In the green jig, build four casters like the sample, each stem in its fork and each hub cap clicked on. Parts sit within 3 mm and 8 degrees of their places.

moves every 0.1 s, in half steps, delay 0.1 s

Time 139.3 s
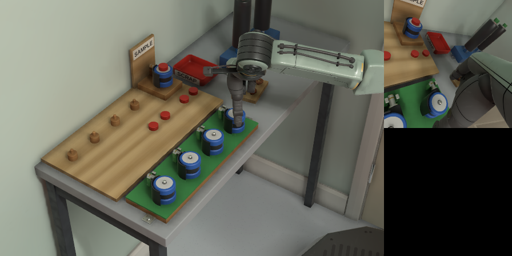C540 R522742563500600500498500600082t519487647i521623649m508553594r487548579e613695533

R499500501t500506501i499499500
R488502519t500509501i500496501
R473506541500498500500t500511501i500494501
R460508558500496500500t500510500i500493500
R450510571500496500500t500510500i500494499
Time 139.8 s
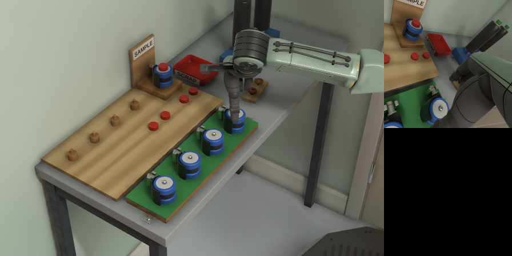C540 R518743569500600500497500600067t520498649i520615651m508553589r487548579e607695533

R448512577500496500500t500511500i500495499
R448512577501496501500t500510498i500495499
R448512577501496501500t500510492i499492500
R450514574501496501500t502511484i500490495
R456514565501496501500t502510483i500490490
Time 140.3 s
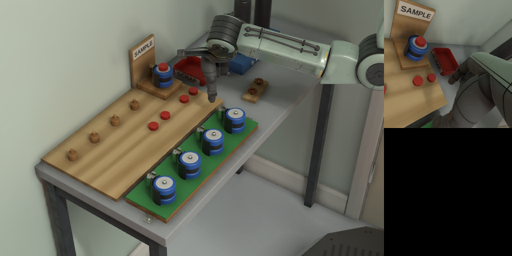C540 R504747590501600499493501600044t520515644i519604650m508553589r487548579e591693539

R464514554i502491485
R473514538503498503500t501506495i502491485
R484512523t500506498i502491490
R493508510t500502499i500500501
R499502504t500504499i500499502m500500498r500500498
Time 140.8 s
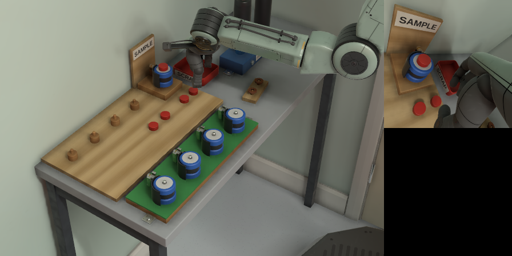C540 R497751602500600500491500600024t522527629i522587631m508553589r487548579e584691543

Rt500496500i500498499m500500501r500500501
R500498500500500500500t501500500i500498496m500500501r500500501
Rt500501500i500499497
R499506499i500498499
R497528500i501495499m500500499r500500499
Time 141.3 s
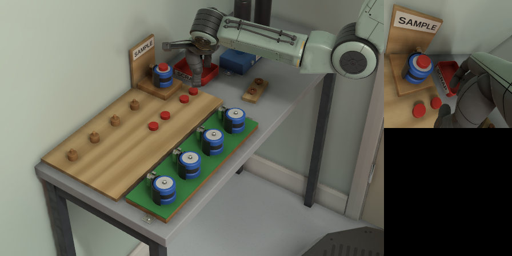C540 R497751602500600500491500600023t522527629i522587630m508553590r487548580e584691543

R499546501i500499500m501500500r500500499
R500554500i500499500
R500548500t500505499i500496499m500500498r500500498
R500532500t501500500i500499500m499500500r500500501
R500518500t500503500i500497500m500500498r500500499
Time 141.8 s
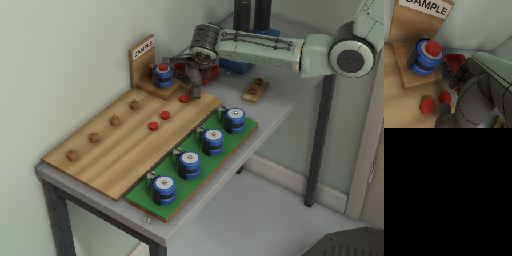C540 R496763602500600500491500600017t522531628i523582629m508553588r487548578e583690543

R500510500t500499501i500500501m500500501r500500501
Rt500503501i501496501m500500501r500500501
R501502499t500504500i500496501
Ri500496501
Rt500503500i500496501
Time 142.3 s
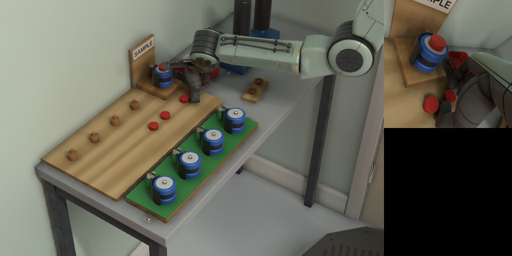C540 R496765602500600500491500600012t522534629i523578630m508553589r487548580e583690543

Rt500502500i501495500
R503498497t500499499i500499499
R509482487t500502498i500497498m500500498r500500498
R518462475500502500500t501506497i501495497m500500496r500500496
R534454452500506500500t501505498
